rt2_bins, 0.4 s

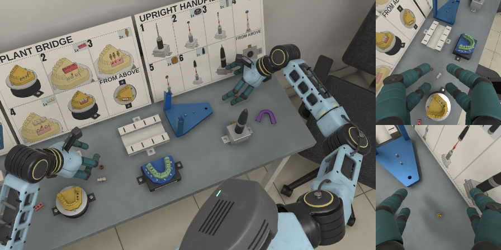R 591 -323 868, 30 49 -82, 85 -52 0, 100, tips 19 -57 132, 19 58 132, -19 58 132, -19 -58 132. L 457 182 1001, 25 -52 -82, -90 -43 0, 24, tips 19 20 131, 19 -20 131, -19 -20 131, -19 20 131. Base. Camera -30 177 2032, 41 -23 -88, -40 -92 6

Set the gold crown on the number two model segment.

0 127 128 121 120 132 147 102 128 140 121 128 117 124 128 117 125 128 139 123 128 128 128 128 128 128 200 128 128 128 128 128 128 128 128 128 128 128 128 128 128 128
